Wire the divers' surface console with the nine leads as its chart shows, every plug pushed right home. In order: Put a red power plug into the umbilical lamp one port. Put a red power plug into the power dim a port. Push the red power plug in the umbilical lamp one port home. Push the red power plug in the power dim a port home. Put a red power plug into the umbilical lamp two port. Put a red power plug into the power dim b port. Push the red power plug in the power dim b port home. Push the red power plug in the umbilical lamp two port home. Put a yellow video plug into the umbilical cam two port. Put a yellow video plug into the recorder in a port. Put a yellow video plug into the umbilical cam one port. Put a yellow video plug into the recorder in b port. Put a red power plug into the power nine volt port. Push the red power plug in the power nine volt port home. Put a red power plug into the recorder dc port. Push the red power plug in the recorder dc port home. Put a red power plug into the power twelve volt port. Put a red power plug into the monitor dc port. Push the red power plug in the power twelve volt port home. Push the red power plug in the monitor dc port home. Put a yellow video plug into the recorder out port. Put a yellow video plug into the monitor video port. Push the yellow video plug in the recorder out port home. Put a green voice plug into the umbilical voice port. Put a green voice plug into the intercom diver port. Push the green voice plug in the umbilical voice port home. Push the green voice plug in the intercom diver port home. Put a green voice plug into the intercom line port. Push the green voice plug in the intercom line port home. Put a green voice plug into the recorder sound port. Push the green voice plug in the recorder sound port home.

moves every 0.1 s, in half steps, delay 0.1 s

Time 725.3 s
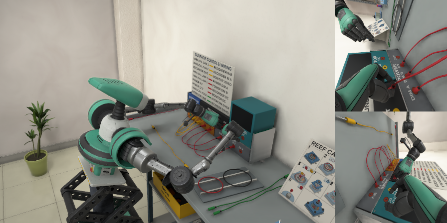C526 R587694575560568542443500582013t515527624i515567625m506544574r490540566l479539559e515697494 L575707626560565547438501579001t508465624i517443626m506455563r490457556l478458551e469694673

L502498499502496499500
L501500502500498500500
hold
hold
L502498499
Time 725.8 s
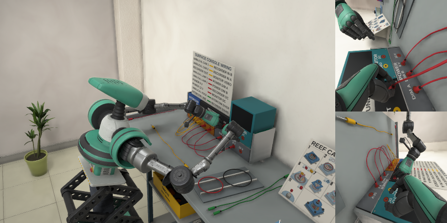C526 R587694575560568542443500582013t515527624i515567625m506544574r490540566l479539559e515697494 L576706626559565549436501577001t508465624i517443626m506455563r490457556l478458551e469694673

L506498500499500502500
L509498504
L510500506
L508500506
L506500507t503488497i501511496
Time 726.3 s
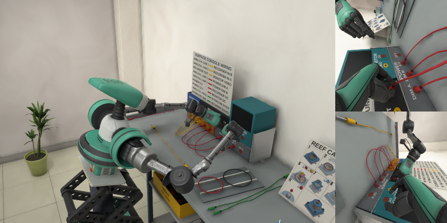C526 R587694575560568542443500582013t515527624i515567625m506544574r490540566l479539559e515697494 L577706627558566548436501577001t508465624i517444626m506455563r490457556l478458551e470694672

L504500507t502486496i501513495
L507500509t502484495i502514495
Lt502481494i503516494
L508502508t502479493i503517493
Lt502478492i502517493
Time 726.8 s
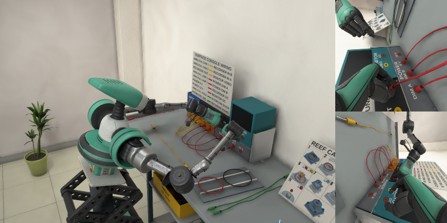C526 R587694575560568542443500582013t515527624i515567625m506544574r490540566l479539559e515697494 L578706627558565548436501577000t506465624i518446626m506455563r490457556l478458551e470693672

L505502505
Li500513494
Lt514491498
Lt511497500i499507496
R498498501 Lt508498500i500505497
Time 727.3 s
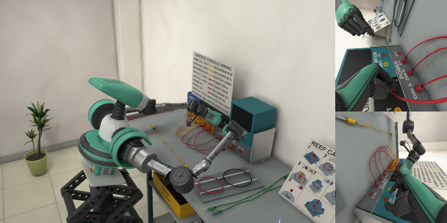C526 R587694575560568542443500582013t515527624i515567625m506544574r490540566l479539559e515697494 L579707628558565548436501577000t509448618i519458620m506455563r490457556l478458551e470694671

Li500505498
Lt506509506i498490506m500502512r500503510l501502508
hold
Lt507507505
Lt508506503m500500502
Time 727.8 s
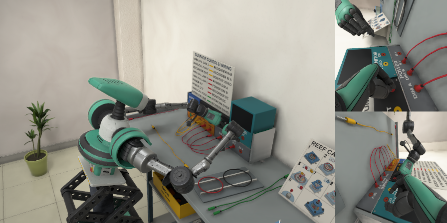C526 R587694575560568542443500582013t515527624i515567625m506544574r490540566l479539559e515697494 L579707628558565548436501577000t507452621i518454624m506457573r490460565l479461558e470694671

Lt507506503
Li500495502
Lt506506502
hold
Lt506502501i501499501
Lt505502501m500500498r500500498l500500498
L493498498t505505502i501495502l500500499
L488498495t504513502i500488503m500500499r500499500
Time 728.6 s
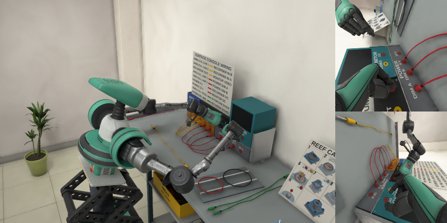C526 R587694575560568542443500582013t515527624i515567625m506544574r490540566l479539559e515697494 L578706628558565548436501577000t509452621i519455624m506457572r490460564l478461558e470694672

R494498510 L481486491t504520502i499480503m500500502r500500502l500500501
R486496525500502500500 L476470488t504521502i499478503
R477496544 L462454482500502500500i499486500l501500501
R470494556502502501500 L445446474500506500500t501505500i499494499e490474517
R468494563502504501500 L436454493501508502500i498499499
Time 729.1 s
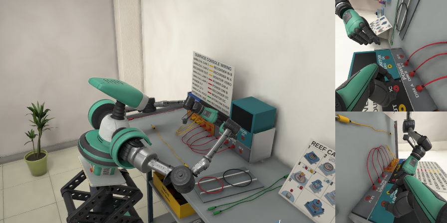C526 R583694584560569542443499582013t515527624i515567625m506544574r490540566l479539559e516697496 L570698624559565547437501578014t513474623i518433626m506457574r490460566l479461559e468690675

R467492566 L434466525499510502500t501500501
R467494567500502500500 L440482552499510502500
R468494569500502500500 L449492569499510502500
R467494567502504499500 L453496576501510502500t501499500i499500500
R467494566 L455496577501510502500i499501499
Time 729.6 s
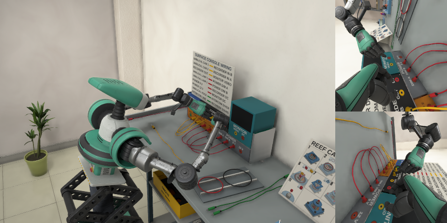C526 R575692601561568540446498584013t515527624i515567625m506544574r490540566l479539559e521698503 L555693636563566541445500583014t514473624i516433626m506457574r490460566l479461559e456692690

R466494564502502501500 L455494575501508502500t501499500e437506551
R467494566502502501500 L455496575499508502500i499501500e436504547
R467494566502504499500e519492538 L455494575499508502500
R467494566 L455496575501510502500
R467492566502502499500 L455494575501510502500
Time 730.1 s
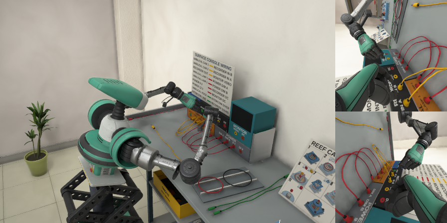C526 R566691619562568540448497586013t515527624i515567625m506544574r490540566l479539559e526698513 L543692656565567536452500588012t515473624i515434626m506457574r490460566l479461559e439694702

R467494566502502501500 L455494575499508502500
R467494566502504501500 L457496575499508502500
R469494565 L457496575501508502500
R469494565502502499500 L457496575501508502500
R468494563502502499500 L454494573501508502500e441498512
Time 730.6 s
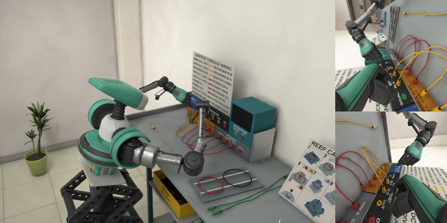C526 R557690636562568539450496587013t515527624i515567625m506544574r490540566l479539559e530697527 L532691676567568530459500591012t515473624i515434626m506457574r490460566l479461559e423697708

R472494554502502499500 L460496563501508502500e451496510
R477494542500502500500 L469496550500506500500
R486500525500502500500 L482500530498504501500
hold
L500498500501500502500
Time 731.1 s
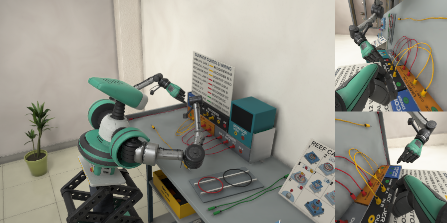C526 R553689646563568538452495588013t515527624i515567625m506544574r490540566l479539559e531696535 L525690687569568526464500593012t515473624i515434626m506457574r490460566l479461559e414696709

hold
hold
hold
R498490501e497496503 L498490501e503502497
R498472499e492490508 L498472499501500498500e512500490
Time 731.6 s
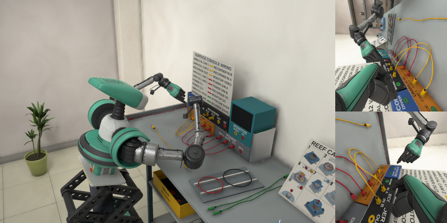C526 R553688646562568538452495587013t515527624i515567625m506544574r490540566l479539559e531696535 L525689687568568527464500593012t515473624i515434626m506457574r490460566l479461559e415696709

R495452497501500498500e485480513 L495454497e516490483
R495444497e482472516 L495444497e517480481
R497444497e482466516 L498444499e517472481
R500456500e482468511 L500456500e514472482
R502462501e482468509 L502462501e509472481
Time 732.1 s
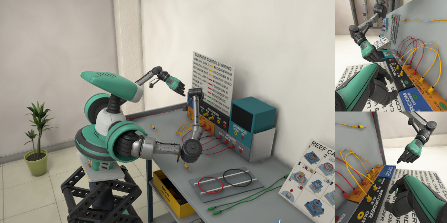C526 R552674645563567539452495587013t515527624i515567625m506544574r490540566l479539559e527688538 L524676686569567527464500593012t515472624i515434626m506457574r490460566l479461559e419691704

R502464501e482468509 L502464501e509472481
R501472502e481474507 L502472501e507476481
R502490501499500502500e483486507 L502488501499500502500e505488482
R502502501e489500505 L502502501e505500488
hold
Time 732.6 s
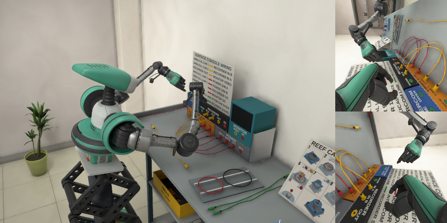C526 R553669645562568538452495587013t515527624i515567625m506544574r490540566l479539559e522683540 L525670687568568526464500593012t515472624i515434626m506457574r490460566l479461559e421687700

hold
hold
R498498499
R498516499 L498504499
R499536498 L500514500
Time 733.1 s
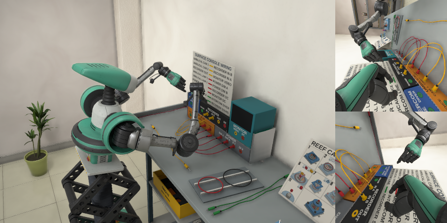C526 R553671646562568538452495588013t515527624i515567625m506544574r490540566l479539559e522684540 L525671687568568526464500593012t515472624i515434626m506457574r490460566l479461559e421687700

R500552500 L500522500
R500558500 L500528500
R500560500 L500530500
R498560499 L500532500
R498560499 L500532500
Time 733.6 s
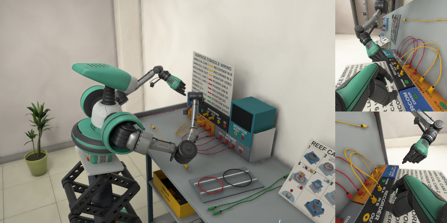C526 R553686646562568538452495588013t515527624i515567625m506544574r490540566l479539559e520692536 L525679687568568527464500593012t515472624i515434626m506457574r490460566l479461559e418691699

R500560500 L500532500
R500562500 L500530500
R499562498499500498500 L500532500502500499500
R499560498 L500532500
R500560500 L500532500
